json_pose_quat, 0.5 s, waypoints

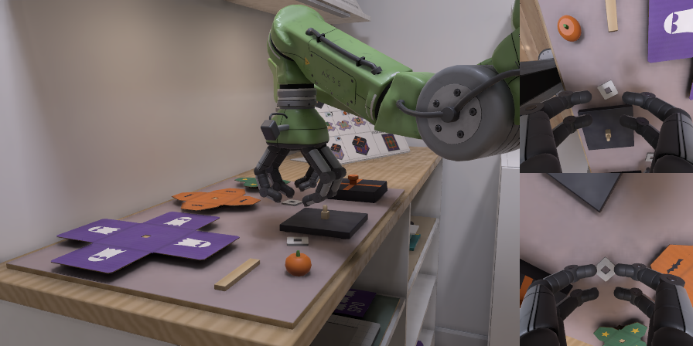R 488 -195 898, 1 -3 -100, 82 57 -1, 21, tips 19 -19 131, 18 18 131, -18 18 131, -18 -19 131. L 380 39 936, 0 0 -100, 99 -16 -1, 38, tips 18 27 131, 18 -27 131, -18 -27 131, -18 27 131. Base. Camera 106 732 1124, 43 -88 -18, -90 -44 -2
{"right": {"position": [0.488, -0.195, 0.898], "rotation": [0.010, 0.461, 0.887, -0.011], "gripper": 0.021, "thumb": [0.019, -0.019, 0.131], "index": [0.018, 0.018, 0.131], "middle": [-0.018, 0.018, 0.131], "ring": [-0.018, -0.019, 0.131]}, "left": {"position": [0.380, 0.039, 0.936], "rotation": [0.003, -0.760, -0.650, 0.001], "gripper": 0.038, "thumb": [0.018, 0.027, 0.131], "index": [0.018, -0.027, 0.131], "middle": [-0.018, -0.027, 0.131], "ring": [-0.018, 0.027, 0.131]}, "base": [0.000, 0.000, 0.000]}

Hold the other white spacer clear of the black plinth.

{"right": {"position": [0.488, -0.195, 0.946], "rotation": [0.008, 0.461, 0.887, -0.012], "gripper": 0.028, "thumb": [0.019, -0.022, 0.131], "index": [0.018, 0.021, 0.131], "middle": [-0.018, 0.022, 0.131], "ring": [-0.018, -0.022, 0.131]}, "left": {"position": [0.380, 0.038, 0.937], "rotation": [0.001, -0.763, -0.646, 0.001], "thumb": [0.018, 0.028, 0.131]}}
